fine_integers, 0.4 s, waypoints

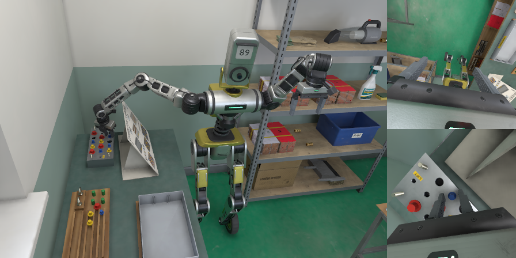R -172 -658 74, -27 16 -95, 51 86 0, 32. L 437 160 546, 0 0 -100, 0 -100 0, 110. Base. Camera 1326 -538 1109, -80 21 -56, 21 97 7
-17242,-65785,7354,-7425,-27373,-1175,3240,43722,16035,54560,-31409,5,2,11000,0,0,0

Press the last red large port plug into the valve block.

-16977,-65836,8846,-7292,-27409,-1162,3240,43719,16039,54560,-31411,4,2,11000,-7,-8,-2
